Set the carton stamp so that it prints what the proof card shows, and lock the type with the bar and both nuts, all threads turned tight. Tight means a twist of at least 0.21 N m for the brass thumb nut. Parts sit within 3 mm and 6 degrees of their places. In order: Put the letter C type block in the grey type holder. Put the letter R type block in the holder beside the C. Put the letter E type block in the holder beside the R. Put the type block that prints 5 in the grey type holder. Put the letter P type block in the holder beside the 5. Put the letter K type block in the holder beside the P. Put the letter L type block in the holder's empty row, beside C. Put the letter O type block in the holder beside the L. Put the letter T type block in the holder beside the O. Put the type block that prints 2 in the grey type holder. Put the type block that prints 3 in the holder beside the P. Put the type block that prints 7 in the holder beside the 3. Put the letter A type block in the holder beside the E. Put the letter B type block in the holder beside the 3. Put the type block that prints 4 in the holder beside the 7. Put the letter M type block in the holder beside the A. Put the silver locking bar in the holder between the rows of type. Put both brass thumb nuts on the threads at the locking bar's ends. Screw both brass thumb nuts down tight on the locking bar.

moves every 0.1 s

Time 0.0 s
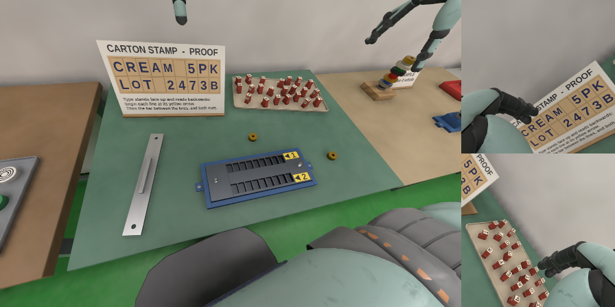C560 R579532325500600500462500592081t513490603i518589604m503590605e630537267 L483521316500600500539500408081t513510603i518411604m503410605e433484248 E477547

R499498498 L499499498
R500495498 L500496497
R500489497501500500500e501491498 L500489497e504490497
R500482496e502482495 L500481496501500500500e506481493
R500476495e502475495 L501475495e507476492
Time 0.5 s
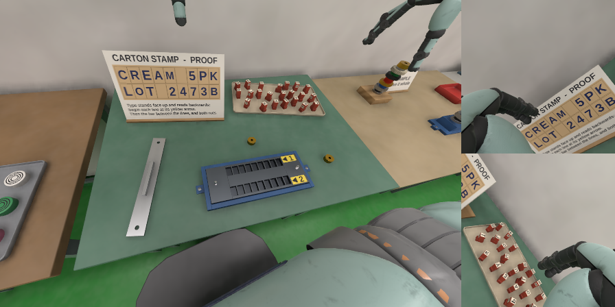C559 R578532327500600501461500592081t513490603i518589604m503590605e629538269 L483521318500600500539501408081t513510603i518411604m503410605e433485248 E477547

R500473496e501473497 L500473496e508477494
R500473498e501472497 L499474499e507478495
R499477500e501474496 L498478500e506479496
R498479500e501476496 L499480500e506480496
R499480499e502478496 L499481499e505481497
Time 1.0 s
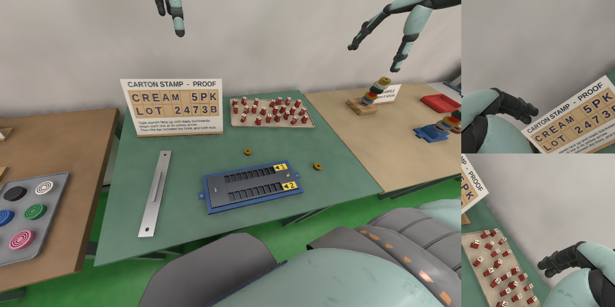C556 R575533334500600500461500592081t513490603i518589604m503590605e626537275 L479522325500600500539500408081t513510603i518411604m503410605e433486251 E477547

R499479498e501477496 L499480499e505481497
R499479499e501477496 L499479499e505481497
R499481499e501478496 L499481499e504482498
R499480499e501478497 L499480499e505481498
R499480499e501478497 L499481500e505481498
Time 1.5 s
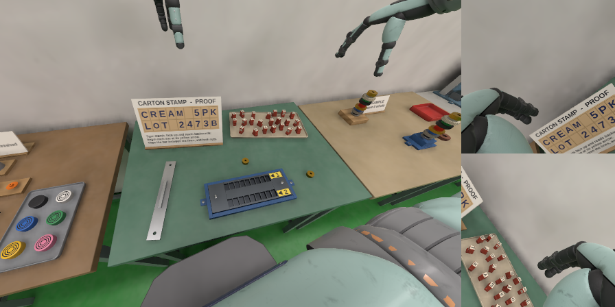C553 R572536340500600500461500592081t513490603i518589604m503590605e624538279 L477524331500600500540500408081t513510603i518411604m503410605e433489255 E477547

R499481500e501478497 L499483500e504482499
R499485500e502480497 L498486500500500500500e503483500
R499491499500500500500 L498492500e502489501
R499497499 Le501497501
L499500499
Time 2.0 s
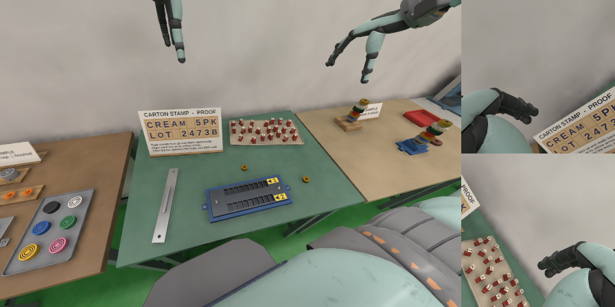C552 R570540344500600500461500592081t513490603i518589604m503590605e623537281 L475528335500600500540500408081t513510603i518411604m503410605e433489258 E477547

hold
hold
hold
B499497502
B496489509
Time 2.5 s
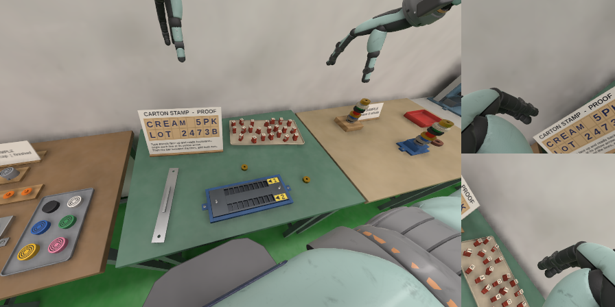C552 R570539344500600500461500592081t513490603i518589604m503590605e624537281 L475528334500600500540500408081t513510603i518411604m503410605e433489258 E477547

B491478519
B487467529
B484457537
B482449543
L504498500 B480443548
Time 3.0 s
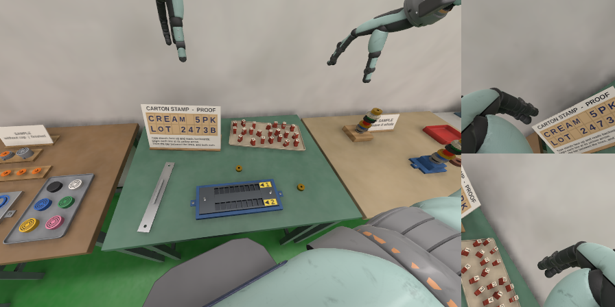C552 R571539344500600500461500592081t513490603i518589604m503590605e622538279 L475528334500600500540500408081t513510603i518411604m503410605e431489259 E477547

B480441550
B480441550
B480444548
B482449544
B484456538
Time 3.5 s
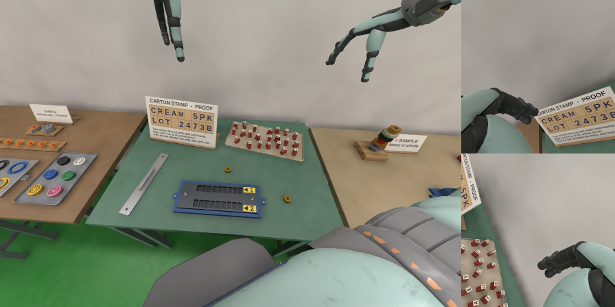C552 R570539344500600500461500592081t513490603i518589604m503590605e620537279 L474528334499600500540500408081t513510603i518411604m503410605e429489258 E477547

B487465529
B491476520
B496488510
hold
hold
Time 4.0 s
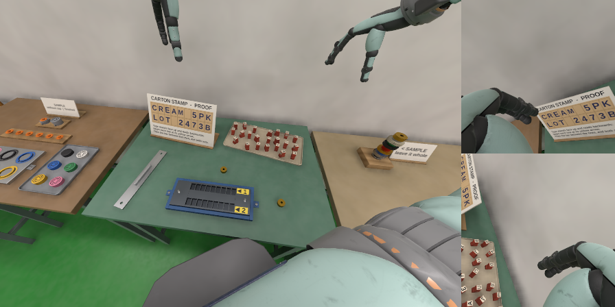C552 R569539344500600500461500592081t513490603i518589604m503590605e622536281 L474528334500600500540500408081t513510603i518411604m503410605e430489257 E477547

hold
hold
hold
hold
hold
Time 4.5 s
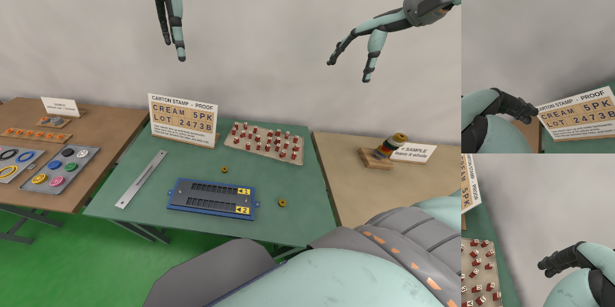C552 R570539344500600500461500592081t513490603i518589604m503590605e623537281 L475528334499600500540500408081t513510603i518411604m503410605e432489257 E477547

hold
hold
R498498498
Li501500500
L502498498m501500500
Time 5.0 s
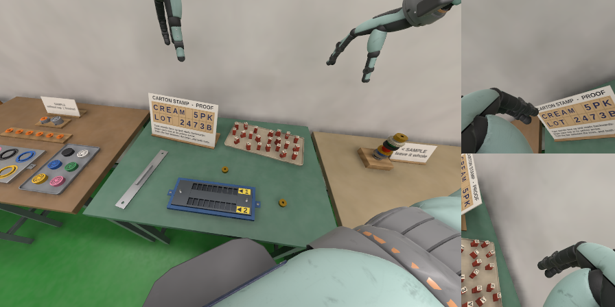C552 R570539344500600500461500592081t513490603i518589604m503590605e623537281 L475528334500600500540500408081t513510603i518411604m503410605e433489257 E477547

Li502500500m502500500
hold
hold
hold
hold
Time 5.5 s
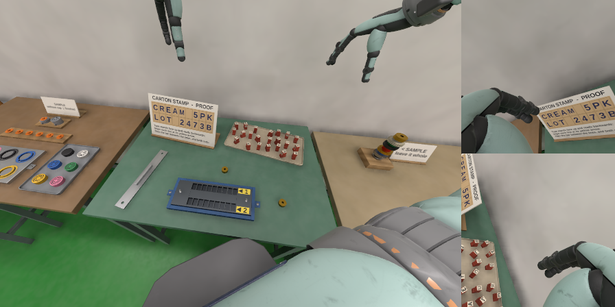C552 R570539344500600500461500592081t513490603i518589604m503590605e623537281 L475528334500600500540500408081t513510603i520411604m505411605e433489257 E477547

hold
hold
Ri501500500
Rm501500500
Ri502500500m502500500
hold
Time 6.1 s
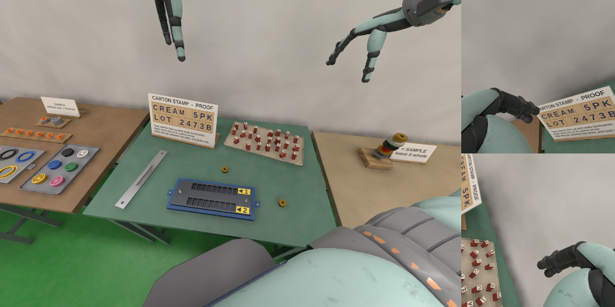C552 R570539344500600500461500592081t513490603i519589604m504590605e623537281 L475528334500600500540500408081t513510603i520411604m505411605e433489257 E477547

hold
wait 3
R500499499
R500501501500500501500
R500504504499501502500
R500508508499502503500e500507504
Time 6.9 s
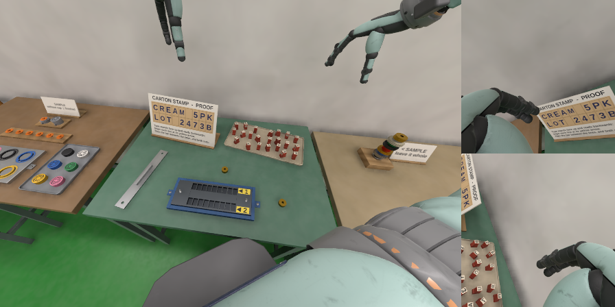C552 R570540345498600499461500592081t513490603i520589604m505590605e623538281 L475528334500600500540500408081t513510603i520411604m505411605e433489257 E477547

R500513513499502504500e499510507
R500518517498502505500e499511507
R499523520497502506500e499512507
R497528523498502506500e498513509
R494532525498502505500e497515511
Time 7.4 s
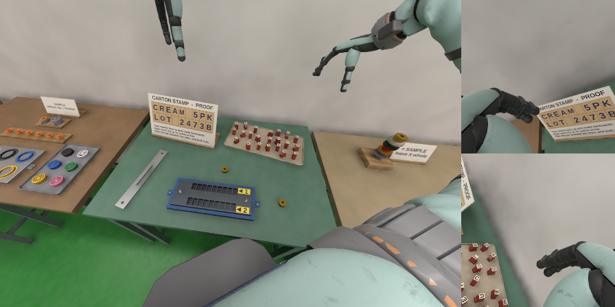C552 R570552356489599495465501594081t513490603i520589604m505590605e623543285 L475528334500600500540500408081t513510603i520411604m505411605e433489257 E477547

R491535526498501505500e495519515
R488539527499501505500e493518517
R484542527499500504500e492518519
R480544526499499502500e489517521 Le501501500
R477544525501497501500e487514521
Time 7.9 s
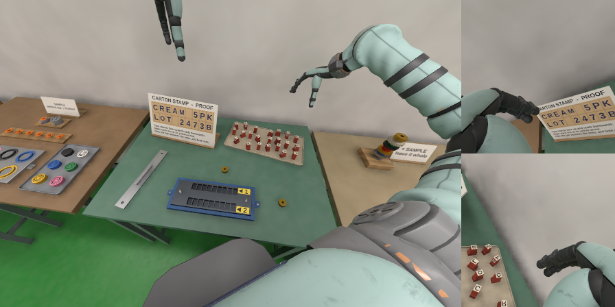C552 R562575371482598490465503594081t513490603i520589604m505590605e618552294 L475528334500600500540500408081t513510603i520411604m505411605e433489257 E477547

R475543522502496499500e485512522
R474541519502496497500e483509523
R474539516503495497500e484506520
R475535514504494496500e483504520
R478530512504493495500e483500519
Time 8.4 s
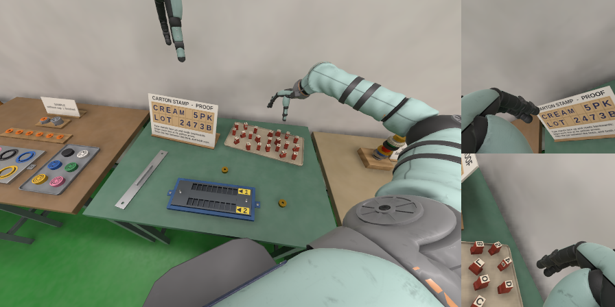C552 R549598382487599492457502590081t513490603i520589604m505590605e610556306 L475528334499600500540500408081t513510603i520411604m505411605e433489257 E477547

R481526509504493494500e484498517
R484520507505494494500e485498515
R487516505504495495500e488498511
R491512504504496496500e490498509
R493508503503497497500e492499507
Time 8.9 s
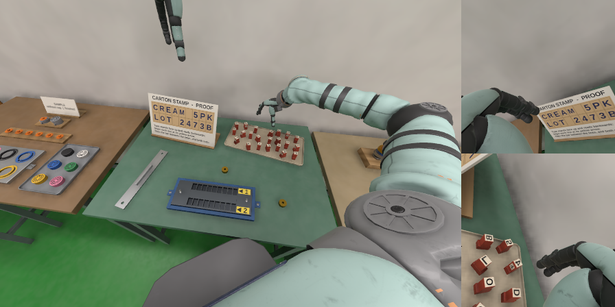C552 R542610387498600498447500585081t513490603i520589604m505590605e603554312 L475528334500600500540500408081t513510603i520411604m505411605e433489257 E477547

R495504501502498498500e494499505
hold
R499498499501499499500
hold
R500498498500500500500
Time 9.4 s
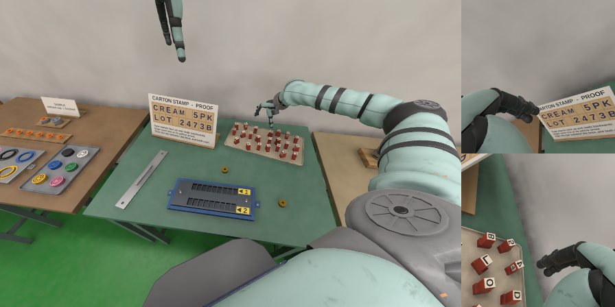C552 R541612388500600500445500583081t513490603i520589604m505590605e601554314 L475528334500600500540500408081t513510603i520411604m505411605e433489257 E477547

hold
R499499499t500505501i500492501m500494500
R499501499t500511501i500486501m500489500
R500504498t500512501i500487500m500488500
R500506498t500512500i500489500m500488500
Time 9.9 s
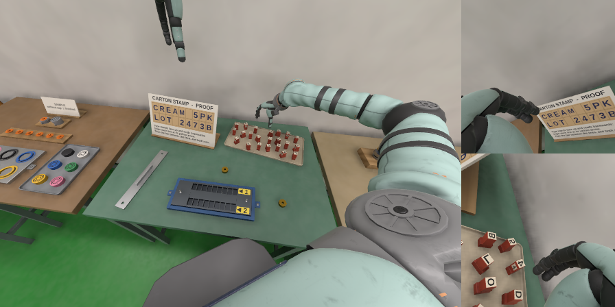C552 R541613388500600500445500584066t513499605i520576605m505580605e601554314 L475528334500600500540500408081t513510603i520411604m505411605e433489257 E477547

R500508498t500511500i500488500m500488500
R499509497t500512500i500488500m500488500
R499509497t500512500i500489500m500488500
R499509498t500511500i500495500m500495500
R500509498t500503500i500497500m500495500
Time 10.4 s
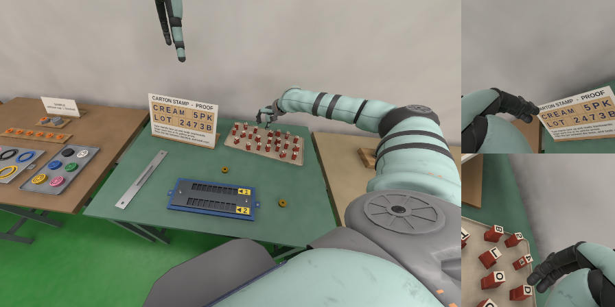C552 R541619387500600500445500584032t513516605i520560605m505563605e601557314 L475528334500600500540500408081t513510603i520411604m505411605e433489257 E477547

R500509498t500503500m500496500
R499509498500501500500t500502499i500497499m500497499
R499508498t501511498i500494499m500495499
R499507498t500502500i500499500m500499500
R499505498t500506499i500498500m500497499
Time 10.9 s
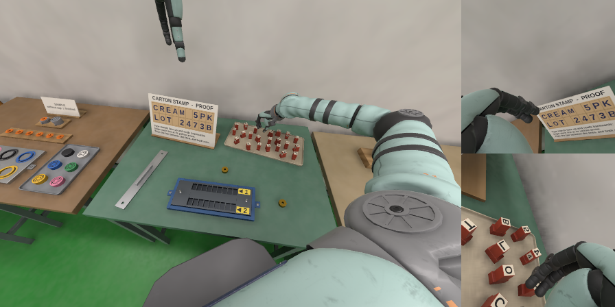C552 R541625387500600500446500584020t513524604i520556605m505557605e600560314 L475528334500600500540500408081t513510603i520411604m505411605e433489257 E477547

R500502498t499496501i500503501m500501501
hold
hold
Rt500498500i500501500m500501500
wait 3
R499497498
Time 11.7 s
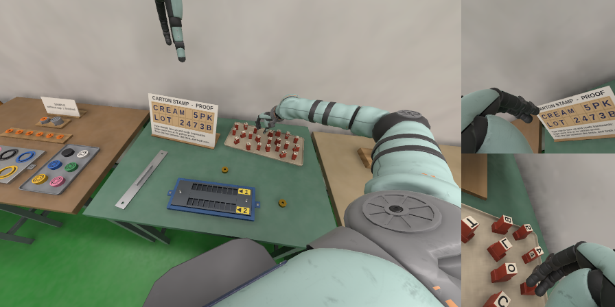C552 R541626387500600500446500584026t512520604i520559606m505559605e600561314 L475528334500600500540500408081t513510603i520411604m505411605e433489257 E477547

R499496497
hold
hold
R497503498
R496509497
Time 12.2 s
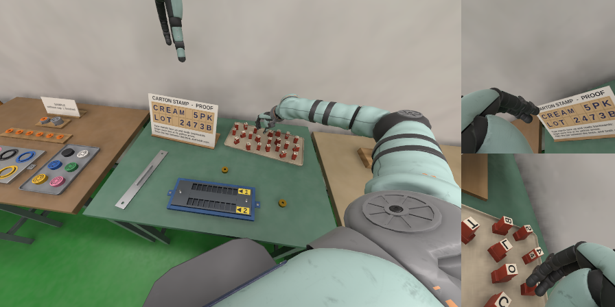C552 R540626386500600500446500584026t512520604i520559606m505559605e600561314 L475528334500600500540500408081t513510603i520411604m505411605e433489257 E477547

R495515497
R495519497
R496518497
R497514497
R499507498
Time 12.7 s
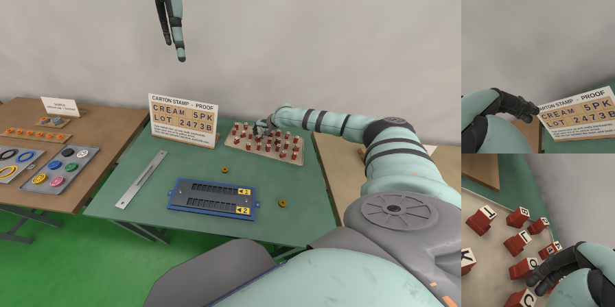C552 R538635385500600500446500584026t512520604i520559606m505559605e598566315 L475528334500600500540500408081t513510603i520411604m505411605e433489257 E477547

hold
hold
hold
Rt500505500i500494500m500495500
hold
Rt500505500i500494500m500495500
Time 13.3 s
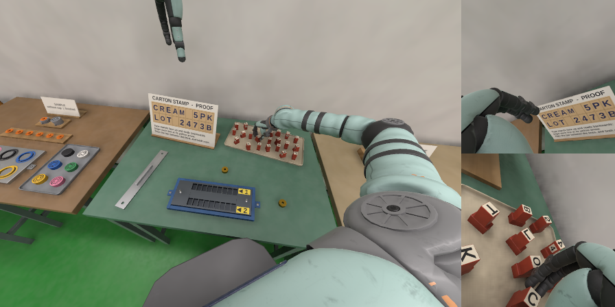C552 R538636385500600500446500584019t513523604i520554606m505555605e598567315 L475528334500600500540500408081t513510603i520411604m505411605e433489257 E477547

Rt500504500i500494500m500495500
Rt500499500i500494500m500495500
Rt500502499i500498499m500499499
Rt501510497i499496498m500497498
Rt502517495i499495497m500495497
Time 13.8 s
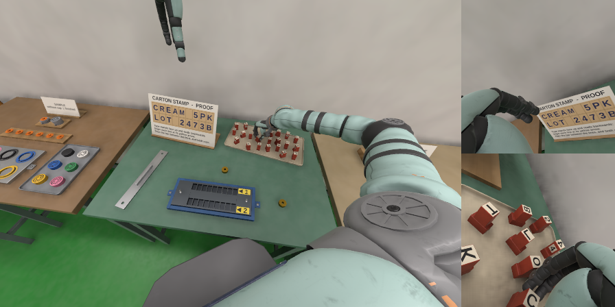C552 R538636385500600500446500584015t512524604i520551605m505552605e598567315 L475528334500600500540500408081t513510603i520411604m505411605e433489257 E477547

R499491498t502518494i498493497m500494497
R499479498t502516495i498492497m499493497
R497468493499494501500
R493460484498483502500
R487463471496471502500
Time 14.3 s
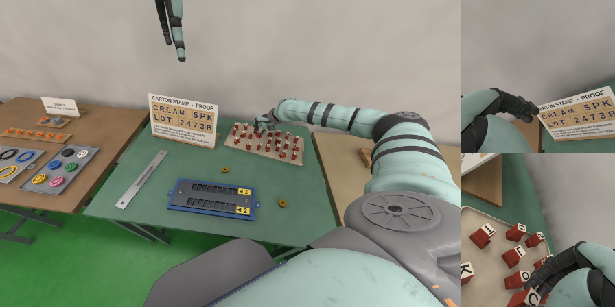C552 R537624382499600498437501577013t513526604i519551605m505552605e601560313 L475528334500600500540500408081t513510603i520411604m505411605e433489257 E477547

R481475459493462501500
R478485454492458500500
R477490454492456500500
R478492456492455499500
R479493457493456497500
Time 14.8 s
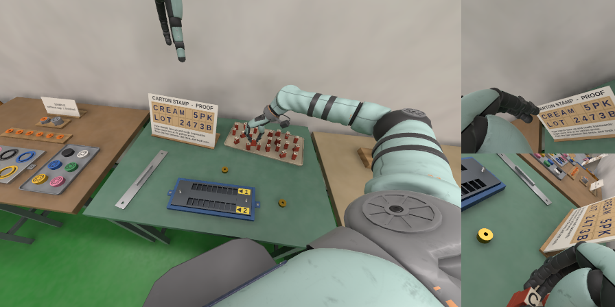C552 R527617359506599487401507511013t513526604i519551605m505552605e599560315 L475528334500600500540500408081t513510603i520411604m505411605e433489257 E477547

R479494457493456496500
R479495457494456495500
R479495457495456494500
R478495455496456493500
R478496453497456493500
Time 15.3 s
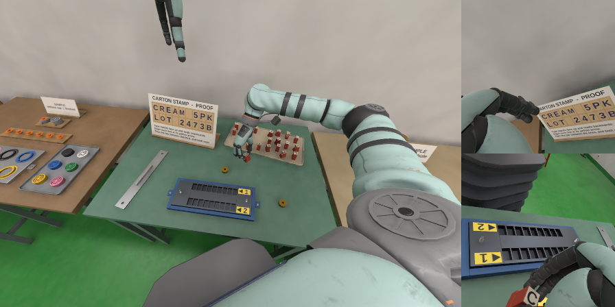C552 R517614336527596491426515434013t513526604i520551605m504552605e584562324 L475528334499600500540500408081t513510603i520411604m505411605e433489257 E477547

R477497450499455492500
R477502449500457493500
R478510450501462494500
R483517460501471495500
R491523479500485497500t500515495
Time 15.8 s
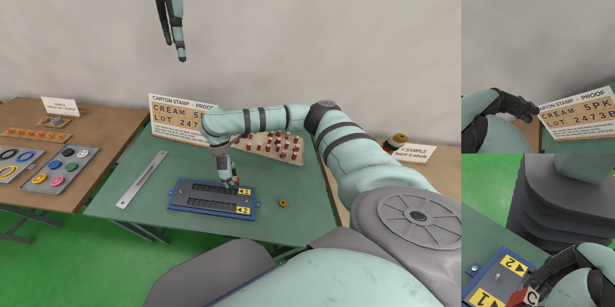C552 R507619312536592516491521403013t513526604i520551605m504552605e561566329 L475528334500600500540500408081t513510603i520411604m505411605e434489257 E477547

R497520492500495499500
R501509498
R501501499t501512496i499493498m501495498
Rt502510497i500494498m501496498
hold
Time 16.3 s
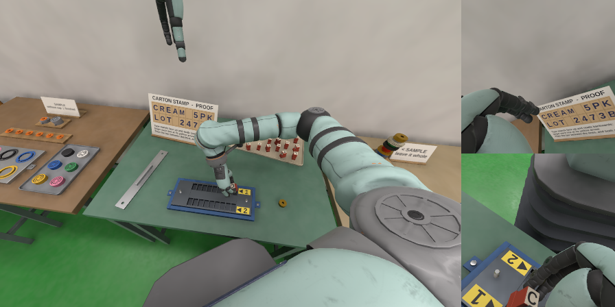C552 R506624311536591518496521402013t511526604i520551605m505552605e559570329 L475528334499600500540500408081t513510603i520411604m505411605e433489257 E477547

R499499499500503501500m500495498
R499499500501508502500
R500499500501512502500
R501500501501513501500
R501499501501510501500
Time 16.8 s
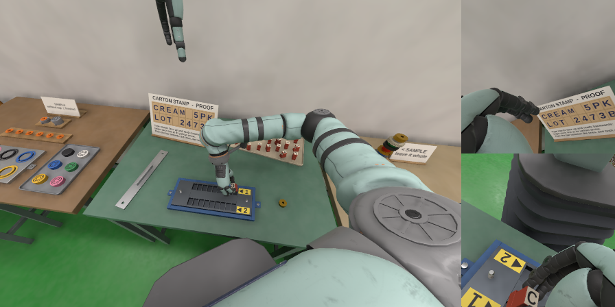C552 R506625311537592513480522404013t511526604i521550605m506552605e563570328 L475528334500600500540500408081t513510603i520411604m505411605e434489257 E477547

R500499499501505501500
hold
R499498499
Rt503510497
R500502499501501500500
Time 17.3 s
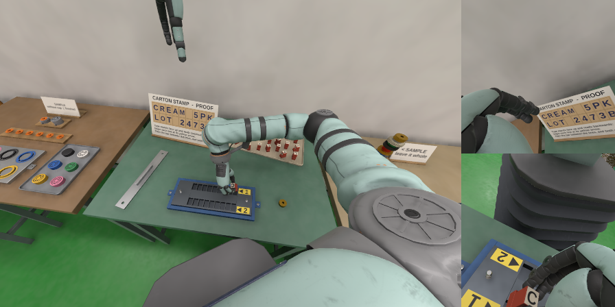C552 R506625311536592512476522406013t511526604i521550605m506552605e564571328 L475528334500600500540500408081t513510603i520411604m505411605e434489257 E477547

R501508499502503500500
R501511500502503500500
R501511500501502501500
R501509500
R501505499
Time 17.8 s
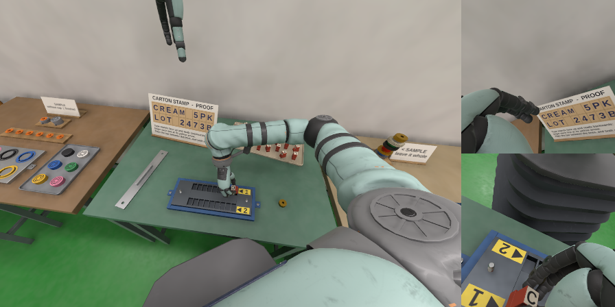C552 R506631312536592513472524407013t512526604i521551605m506552605e566574327 L475528334500600500540500408081t513510603i520411604m505411605e433489257 E477547

R499502498
R497500498
R496500497
R496500497
R499499498498501504500
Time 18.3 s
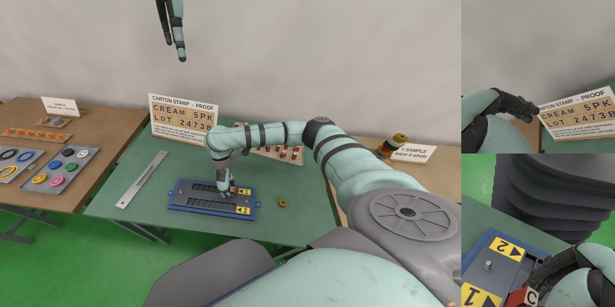C552 R505632311536592513472524407013t512526604i521551605m506552605e565575326 L475528334500600500540500408081t513510603i520411604m505411605e434489257 E477547

R503499500495502511500t503510497i498494498
R507500502492502517500
R509502503491502520500t503512497
R508503503492502518500t503513496i498493498m499495498
R507503502494501514500t503511497m500496498
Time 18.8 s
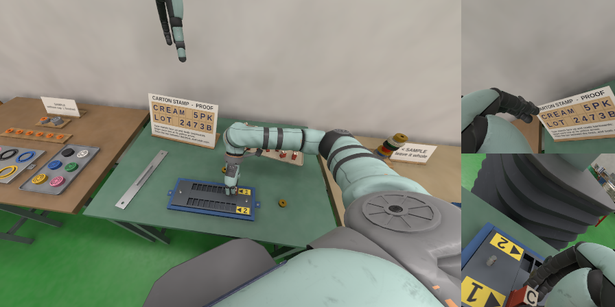C552 R507633312511599500465504406012t513526604i520551605m505551605e579582320 L475528334500600500540500408081t513510603i520411604m505411605e433489257 E477547

R504502501496500509500m500497499
R501502499m500498500
hold
R499499499
hold
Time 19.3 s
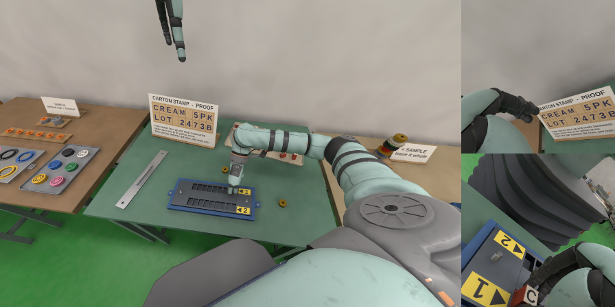C552 R509635313500600495465495407011t513527604i520552606m505550605e583584318 L475528334500600500540500408081t513510603i520411604m505411605e433489257 E477547

hold
hold
Rt501505499i499496499m500499500
Rt501500500i500499500m500499500
Rt500499500i500501500m500501500
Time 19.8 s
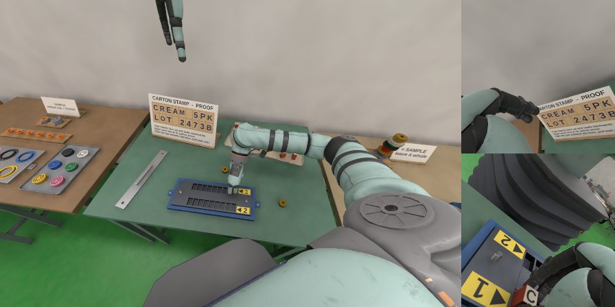C552 R508635313500600495465495407012t513526604i520552606m505550605e582584318 L475528334500600500540500408081t513510603i520411604m505411605e433489257 E477547

Rt500499500i500502500m500502500
Rt500498500i500502500m500503500
Rt500497500i500503500m500504500
Rt500495500i500505499m500507500
Rt500497500
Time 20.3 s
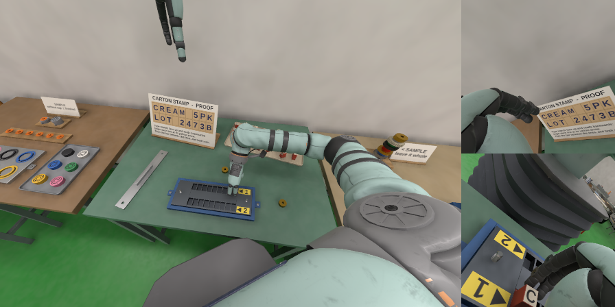C552 R508635313500600495465495407021t513522604i520556606m505555605e582584318 L475528334500600500540500408081t513510603i520411604m505411605e433489257 E477547

hold
Rt500499500i500501500
R500491499
R500479499500501500500
R506472509500506500500
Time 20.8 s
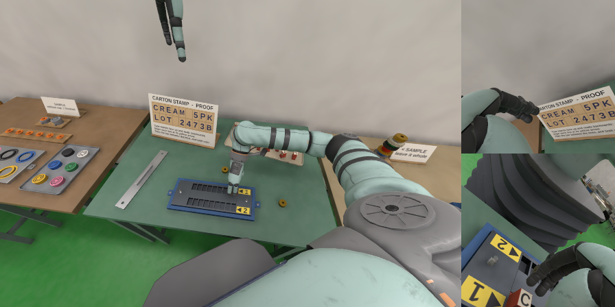C552 R508631313500600495464495407026t513520604i520559605m505558605e583581318 L475528334500600500540500408081t513510603i520411604m505411605e433489257 E477547

R516472526500515500500
R525478541500523500500
R531486550501529500500
R533491554501534499500
R533492554501537499500
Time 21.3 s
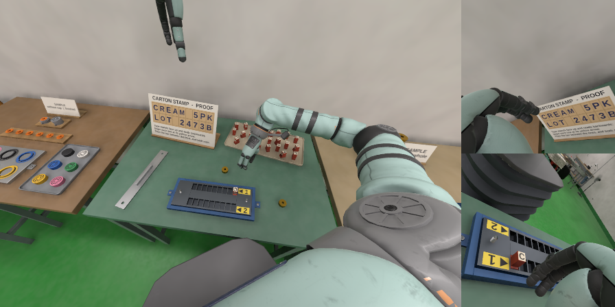C552 R520621333498600496431496427026t513520604i520559605m505559605e597571314 L475528334500600500540500408081t513510603i520411604m505411605e433489257 E477547

R532493554502539499500
R532494555502540498500
R532495555502540498500
R533496554501540499500
R533496555501539499500
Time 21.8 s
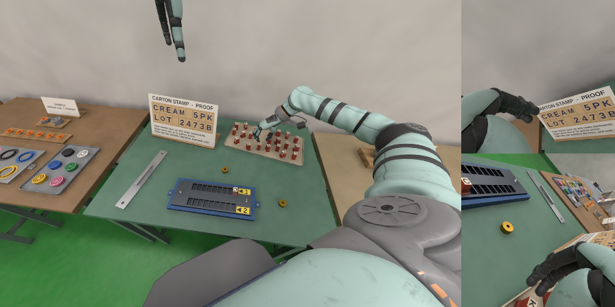C552 R540618367498600498400498500026t513520604i520559605m505559605e604566310 L475528334500600500540500408081t513510603i520411604m505411605e433489257 E477547

R533496555502536498500
R531499553502532498500
R530504551501528498500
R523512539501520498500
R512520522501511499500
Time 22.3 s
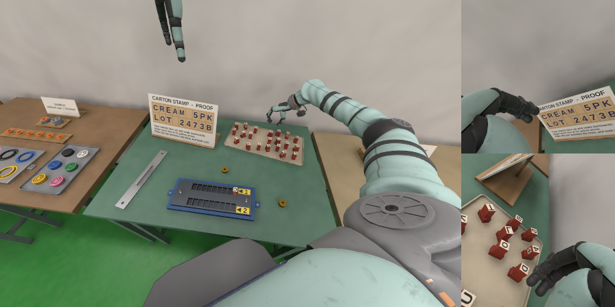C552 R556620395499600499415500553026t513520604i520559605m505559605e597567315 L475528334500600500540500408081t513510603i520411604m505411605e433489257 E477547

R504519508501504499500
R501510501
hold
hold
hold
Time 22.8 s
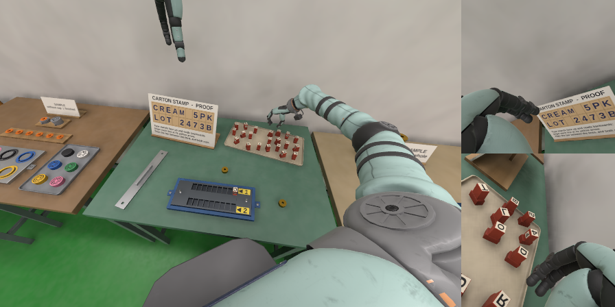C552 R558626397500600500417500556026t513520604i520559605m505559605e594570316 L475528334500600500540500408081t513510603i520411604m505411605e433489257 E477547

hold
R497503496500501500500
R496508494
R496513494501501500500
R496516494501501500500
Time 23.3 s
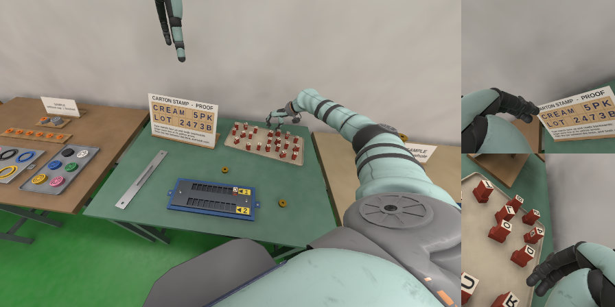C552 R557630396500600500418500557026t513520604i520559605m505559605e595572315 L475528334500600500540500408081t513510603i520411604m505411605e433489257 E477547

R497516494e498506500
R497513496
R499507498
hold
hold
